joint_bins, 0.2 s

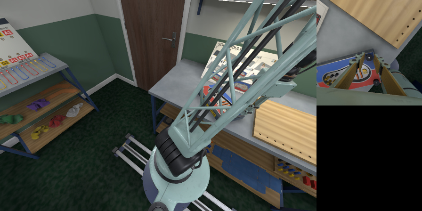R joints 115 18 132 0 30 39, -190 -470 83, 0 0 -100, -44 90 0, 38. Torso joints 21. Base. Camera 23 147 595, 36 -52 -77, -83 -56 0

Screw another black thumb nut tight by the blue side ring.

128 128 128 129 128 64 55 128 128 128 128
